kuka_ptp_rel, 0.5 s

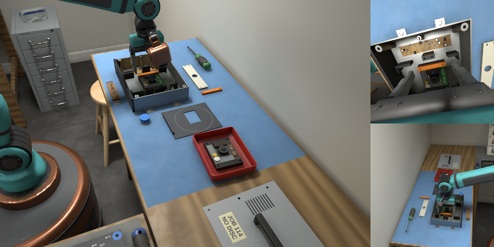R joints 9 -4 113 0 71 90, 593 -84 55, 0 0 -100, 99 -16 0, 92. Camera 195 -957 633, 40 62 -67, 85 -52 3

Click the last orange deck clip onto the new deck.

PTP_REL {A1 6.58, A2 7.81, A3 -10.39, A4 0.02, A5 2.57, A6 -6.59}
